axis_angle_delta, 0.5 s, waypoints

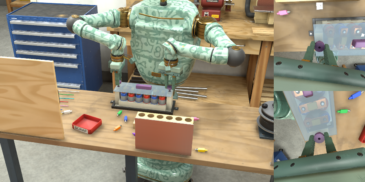R 400 -111 130, 1 0 -100, 98 21 0, 27. L 342 150 128, 0 1 -100, -5 -100 -1, 25. Base. Camera 1737 624 917, -79 -37 -49, -42 91 -1

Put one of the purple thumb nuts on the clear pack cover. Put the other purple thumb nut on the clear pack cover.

right position: 0.0 0.0 -0.2; rotation: 0.34 0.94 -0.02 0.4; gripper: 0.0
left position: 0.1 0.0 0.0; rotation: -0.96 -0.04 0.26 0.1; gripper: 0.0
base: 0.0 0.0 0.0
